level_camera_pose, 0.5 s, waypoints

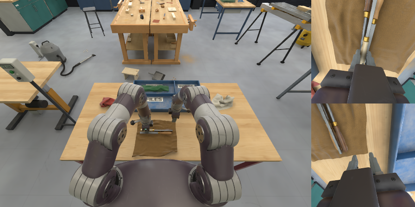R 137 804 482, 0 100 1, 0 -1 100, 36. L -65 841 405, 0 100 0, -2 0 -100, 19. Base. Head 0 52. Camera 1683, 0 79 61, 100 0 0
R534701370500600501500499600036 L484710351500600500498500400019 B500500500 E500500

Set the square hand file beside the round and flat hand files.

L484711351500600500498500400012
